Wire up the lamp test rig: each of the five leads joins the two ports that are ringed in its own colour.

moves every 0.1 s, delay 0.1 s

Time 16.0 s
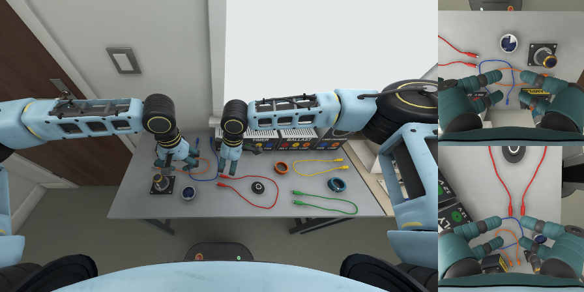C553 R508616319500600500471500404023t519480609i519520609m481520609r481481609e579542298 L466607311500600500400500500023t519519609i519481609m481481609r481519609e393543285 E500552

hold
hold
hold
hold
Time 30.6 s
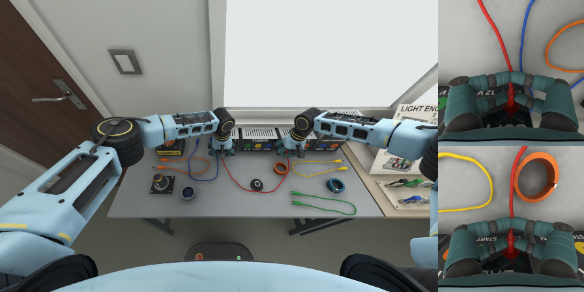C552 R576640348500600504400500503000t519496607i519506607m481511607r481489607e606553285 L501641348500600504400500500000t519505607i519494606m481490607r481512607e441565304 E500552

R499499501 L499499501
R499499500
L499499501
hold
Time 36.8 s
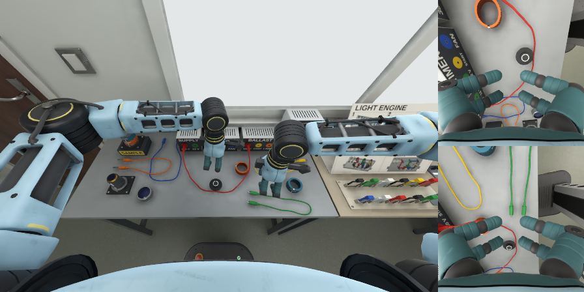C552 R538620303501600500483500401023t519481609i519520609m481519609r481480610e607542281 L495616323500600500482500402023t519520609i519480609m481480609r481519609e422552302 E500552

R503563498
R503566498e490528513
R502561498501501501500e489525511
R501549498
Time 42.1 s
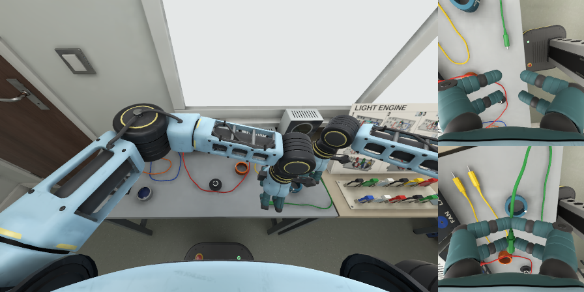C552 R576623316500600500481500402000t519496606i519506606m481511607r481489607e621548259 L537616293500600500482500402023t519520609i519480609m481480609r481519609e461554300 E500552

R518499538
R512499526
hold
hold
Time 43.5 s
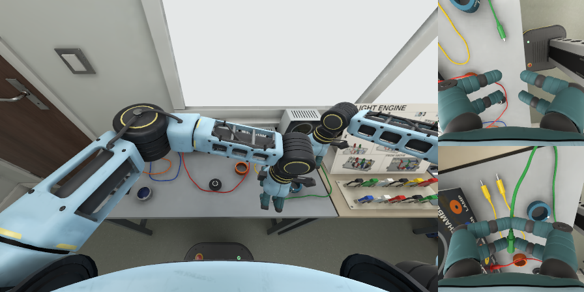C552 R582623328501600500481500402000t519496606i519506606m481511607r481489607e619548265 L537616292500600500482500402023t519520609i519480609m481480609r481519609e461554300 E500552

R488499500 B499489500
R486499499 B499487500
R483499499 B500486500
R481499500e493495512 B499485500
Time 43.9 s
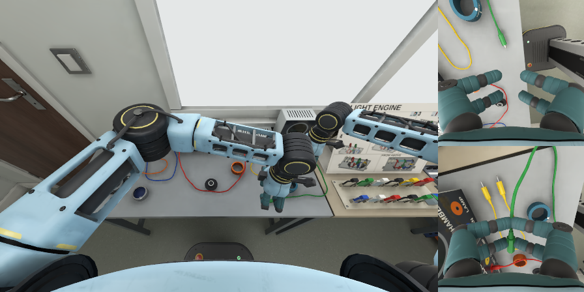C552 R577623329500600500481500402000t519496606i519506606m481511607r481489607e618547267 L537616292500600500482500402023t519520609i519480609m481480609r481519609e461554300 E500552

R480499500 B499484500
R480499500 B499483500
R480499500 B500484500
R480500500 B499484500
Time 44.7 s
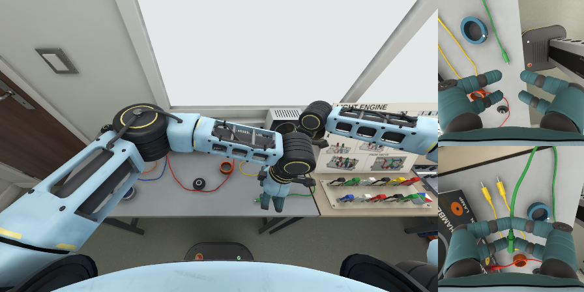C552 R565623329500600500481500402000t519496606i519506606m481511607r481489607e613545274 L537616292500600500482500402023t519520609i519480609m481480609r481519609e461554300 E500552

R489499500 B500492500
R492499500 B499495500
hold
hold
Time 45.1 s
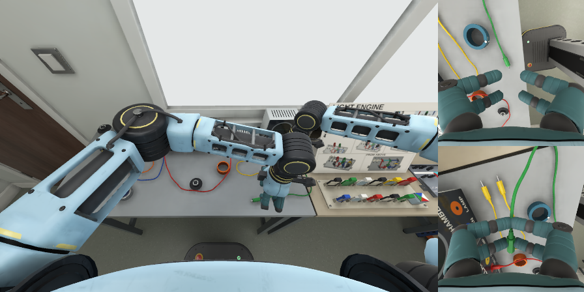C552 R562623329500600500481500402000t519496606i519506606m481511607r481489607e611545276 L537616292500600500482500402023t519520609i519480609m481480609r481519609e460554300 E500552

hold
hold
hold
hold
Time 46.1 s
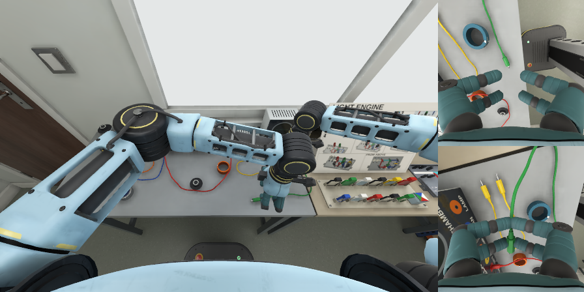C552 R562623329500600500481500402000t519496606i519506606m481511607r481489607e612545276 L537616292500600500482500402023t519520609i519480609m481480609r481519609e461554300 E500552

L505529505500487500500
L509550510500478500500
L511562512500473500500
L510566511501475500500
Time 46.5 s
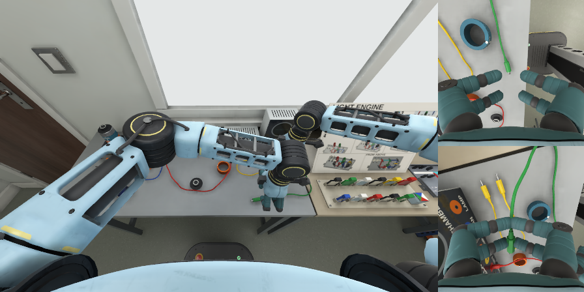C552 R562623329500600500481500402000t519496606i519505606m481511607r481489607e612545276 L540630295499600499502499400023t519520609i519480609m481480609r481519609e465561298 E500552

L507561508501482499500e515529487
L503550503501490499500
L500538501
L499523499
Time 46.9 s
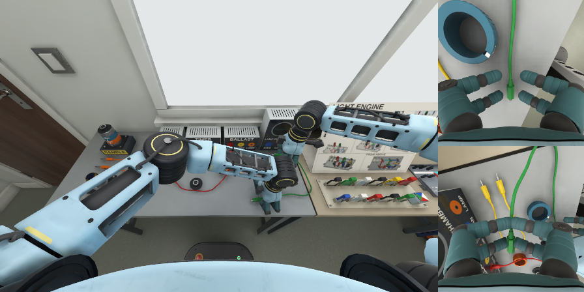C552 R562623329500600500481500402000t519496606i519505606m481511607r481489607e612545276 L542648298499600500519500402023t519520609i519480609m481480609r481519609e469570294 E500552

hold
hold
Lr500501501
Lt500501501
Lt500501502m500499502
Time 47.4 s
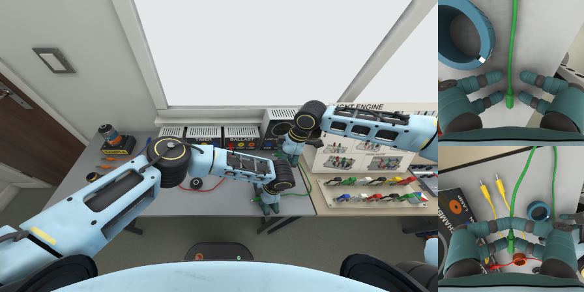C552 R562623330500600500481500402000t519496606i519505606m481511607r481489607e612545276 L542650298500600500519500402022t519519608i519481608m481481608r481519608e469571294 E500552

Li500499502r500501502
Lr500502502
hold
Lt500501503i500499503m500498503r500502503
hold
Lt500496502i500504502m500503502r500497502
Lt500495501i500505501m500504501r500496501
Lt500495500i500505500m500505500r500495500
Lt500495500i500505500m500505500r500496500
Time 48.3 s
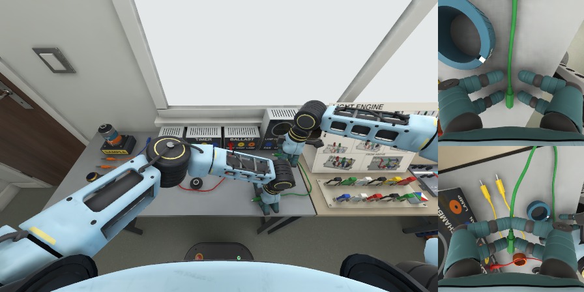C552 R562623330500600500481500402000t519496606i519505606m481511607r481489607e612546276 L542650298500600500519500402014t519515609i519485609m481484608r481516608e469571294 E500552

L498506500t500496501i500504501m500504501r500496501
Lt500496501i500504501m500504501r500496501
Lt500496501i500504501m500498501r500501501
Lt500496501i500504501r500502501
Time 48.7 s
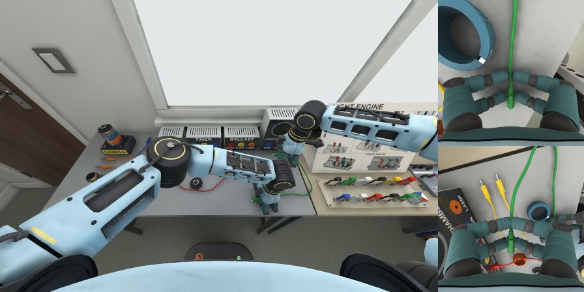C552 R562623330500600500481500402000t519496606i519505606m481511607r481489607e612545276 L542650298500600500519500402003t519509608i519490608m481487608r481513608e469571294 E500552

Lt500496501i500504501
Lt500496501
Lt500496497i500507495m500508496r500492496
Lt500491492i500516487m500517488r500483488
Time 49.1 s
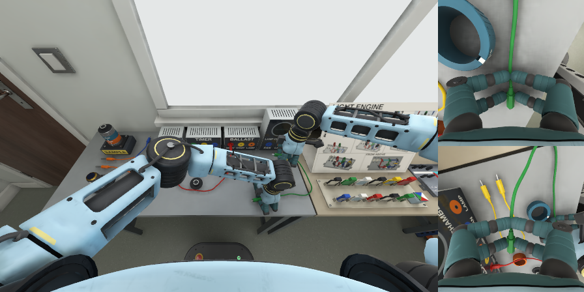C552 R562623330500600500481500402000t519496606i519505606m481511607r481489607e612545276 L542650298501600500519500402000t519506608i519491608m481486608r481513608e469571294 E500552

R500498500 L498503500t500487487i500521479m500522480r500478480
R500490499 L498490500i500520481m500520482r500480482
R501480498 L498474499t500488490i500518483
R502467497 L495457499
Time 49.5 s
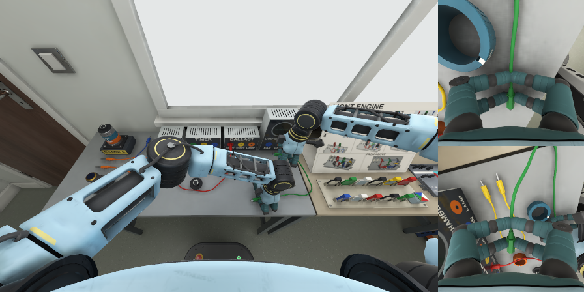C552 R562621329500600500481500402000t519496606i519505606m481511607r481489607e612545275 L542649298500600500519500402000t519505606i519495606m481489606r481511606e468570294 E500552

R503457497 L491445498e486472513
R504447498 L483435500e478465516
R503442498 L477426500
R498440496500503499500e500483495 L473421501
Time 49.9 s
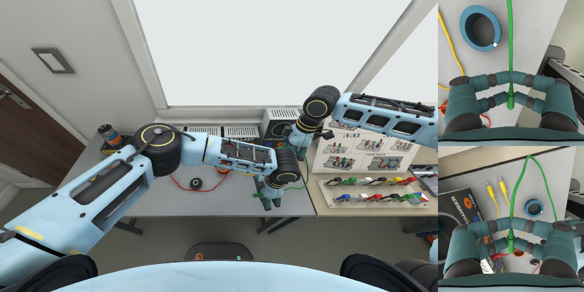C552 R564606329499600501481501402000t519496606i519505606m481511607r481489607e614541272 L538631298500600500519500402000t519504606i519495606m481489606r481511607e461559300 E500552

R490442494499508499500e496480500 L471418500
R474453490499516499500e490479508 L470418501500501501500
R459468487499524500500e484479515 L466421501500503501500
R447487485499529500500 L455431503499512501500
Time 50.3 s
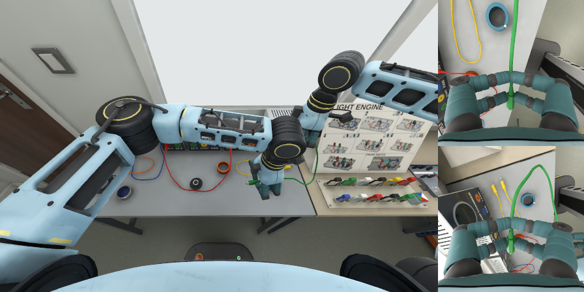C552 R559588327500600500470500405000t519496606i519505606m481511607r481489607e612534273 L529603298501600501518501402000t519504606i519495606m481489606r481511607e451547303 E500552

R441500485500531500500 L441445505499522501500
R439508485500532500500 L427468508499534502500
R438511485500532500500 L419489510500542502500
R439512485500532501500e463488528 L415504511500548502500
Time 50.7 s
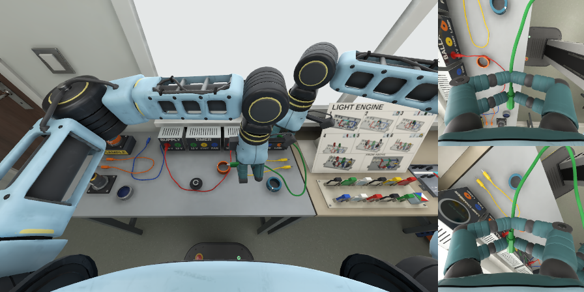C552 R540588322501600501438501421000t519496606i519505606m481511607r481489607e602530282 L510586301501600500492500400000t519504606i519495606m481489606r481511607e430543303 E500552

R439512485500532501500 L415511511500550501500
R439512485500532501500 L415514510500551501500
R439512484500532501500 L415515510500551502500
R440513485500532501500e450495523 L414515511500551502500e429512452
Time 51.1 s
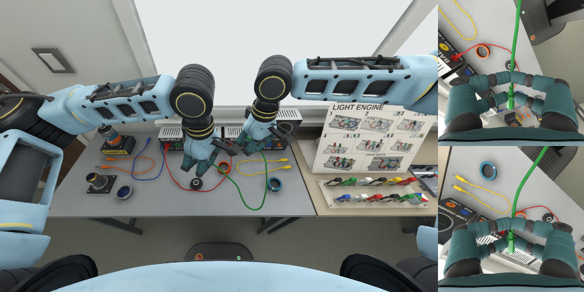C552 R520592318501600500414501450000t519496606i519505606m481511607r481489607e588526291 L482590305501600501439502421000t519504606i519495606m481489606r481511607e403550294 E500552

R442512485500531501500e449494519 L415515511500550502500e435509445
R447511486500528501500e452496515 L418514510500548502500e444506442
R453510488500525501500e457498511 L424513509500545502500e455504443
R463508490500520502500 L437511507500538502500
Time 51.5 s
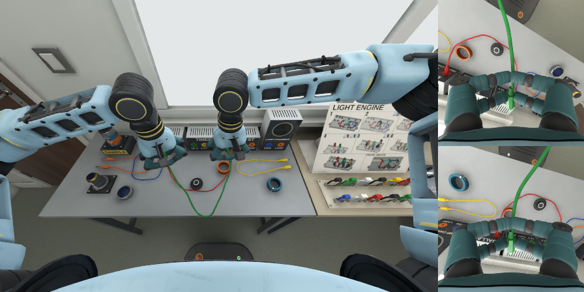C552 R502596313502600500402502483000t519496606i519505606m481511607r481489607e572524297 L454595309501600501405501467000t519504606i519495606m481489606r481511607e383552274 E500552

R473506493500515502500 L453508505500529501500
R485504496 L473504503500518501500
R495502498501504501500
hold
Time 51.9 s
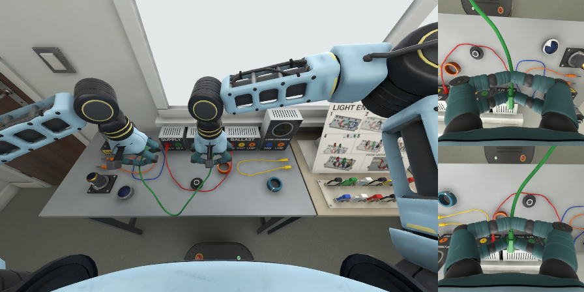C552 R493598311501600499400501499000t519496606i519505606m481511607r481489607e566524298 L439598311501600501400501499000t519504606i519495606m481489606r481511607e378553265 E500552

L500500499500500501500
hold
hold
L501499499
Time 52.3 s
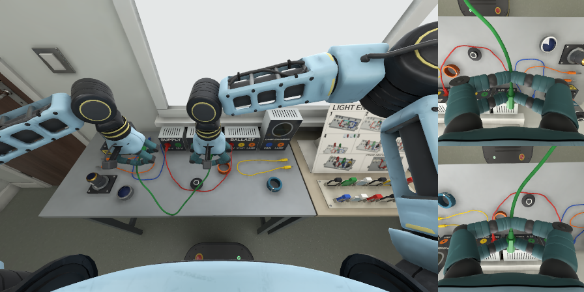C552 R492598311500600500400500500000t519496606i519505606m481511607r481489607e565524298 L438598311500600500400500500000t519504606i519495606m481489606r481511607e378553265 E500552

hold
R501499499
hold
hold
hold
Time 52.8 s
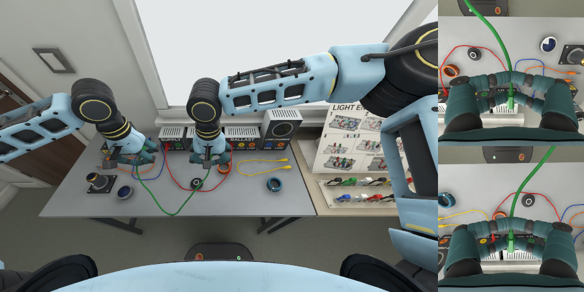C552 R492598311500600500400500500000t519496606i519505606m481511607r481489607e565524298 L438598311500600500400500500000t519504606i519495606m481489606r481511607e378553265 E500552

hold
R502500499 L503499499
R503500499
hold
Lt500488489
Li500518482
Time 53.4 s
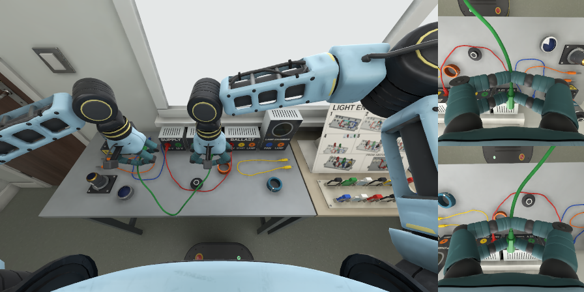C552 R493598311500600500400500500000t519496606i519505606m481511607r481489607e566524298 L439598311500600500400500500000t519505607i519495606m481489606r481511607e378553265 E500552

hold
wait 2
B502501500
B503503500
B504504500
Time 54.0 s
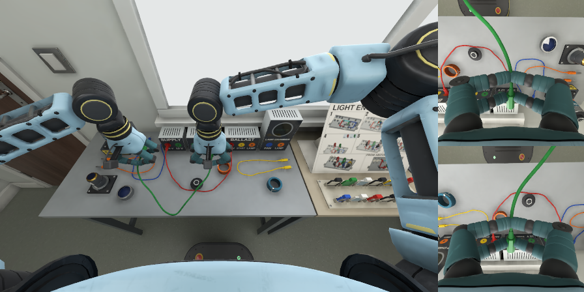C552 R493598311500600500400500500000t519496606i519505606m481511607r481489607e565524298 L439598311500600501400500500000t519505607i519495606m481489606r481511607e378553266 E500552

R500500499 B505504500
B507505500
B507506500
B508507500
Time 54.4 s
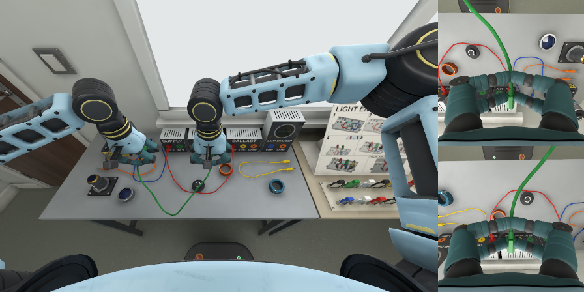C552 R493598311500600500400500500000t519496606i519505606m481511607r481489607e566524298 L439598311500600500400500500000t519505607i519495606m481489606r481511607e378553265 E500552

B508507501
B508507501
B508507500
B508506500
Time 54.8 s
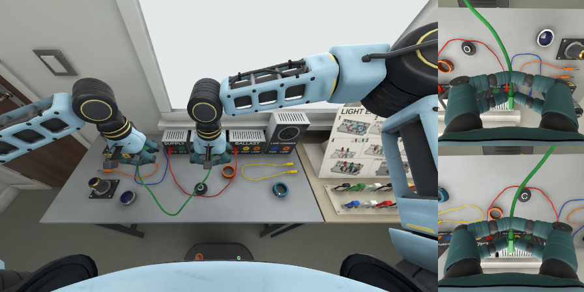C552 R493598311500600500400500500000t519496606i519505606m481511607r481489607e566524298 L439598311500600500400500500000t519505607i519495606m481489606r481511607e378553265 E500552

B508506500
B507506500
B507506500
B506505500
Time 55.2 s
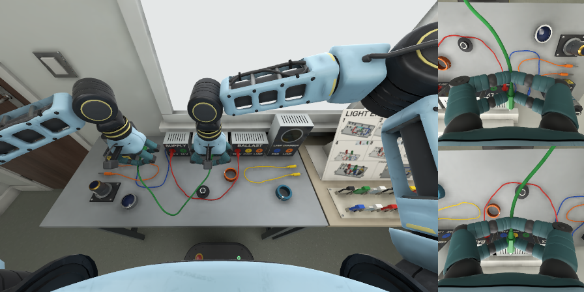C552 R493598311500600500400500500000t519496606i519505606m481511607r481489607e566524298 L439598311500600500400500500000t519505607i519495606m481489606r481511607e378553265 E500552

B505504500
B503503500
hold
B501500500
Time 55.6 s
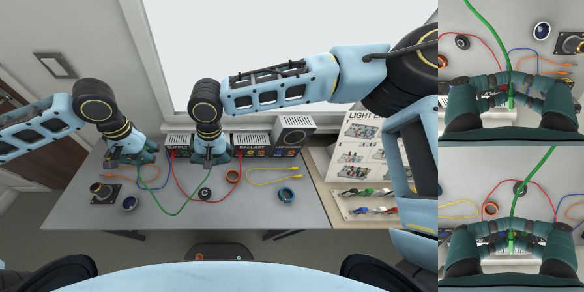C552 R493598311500600500400500500000t519496606i519505606m481511607r481489607e566524298 L439598311500600500400500500000t519505607i519495606m481489606r481511607e378553265 E500552

hold
hold
hold
hold
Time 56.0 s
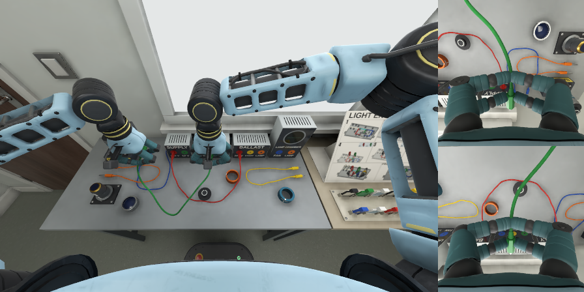C552 R493598311500600500400500500000t519496606i519505606m481511607r481489607e566524298 L439598311500600500400500500000t519504606i519495606m481489606r481511607e378553265 E500552

hold
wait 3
R494510503 L498509501
R485523508 L494520503
R475540515500499500500 L490535507
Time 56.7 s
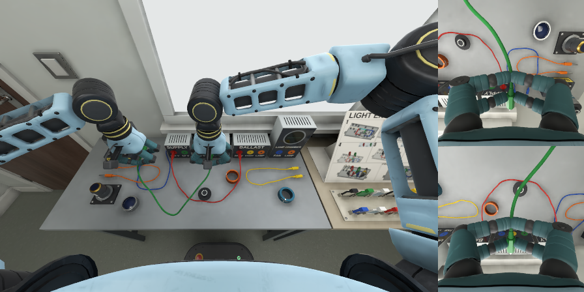C552 R491599311500600500400500500000t519496606i519505606m481511607r481489607e563526299 L438599311500600501400500500000t519504607i519495606m481489606r481511607e378553265 E500552

R469551520 L487544511
R469561525e458539509 L486551517
R474566528501499501500e460543506 L487552523
R484564529e469543503 L491546525
